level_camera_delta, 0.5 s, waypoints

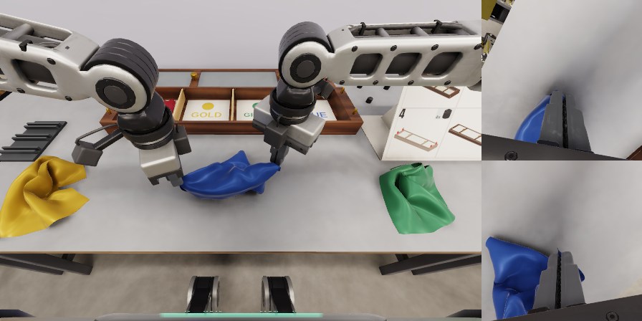R 79 317 253, 0 100 0, 78 0 -63, 2. L -128 318 203, 0 100 0, -36 0 93, 2. Base. Head 0 52. Camera 412, 0 79 61, 100 0 0

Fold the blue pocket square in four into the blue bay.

R512433510500535500499 L500433528500514500498 B500500500
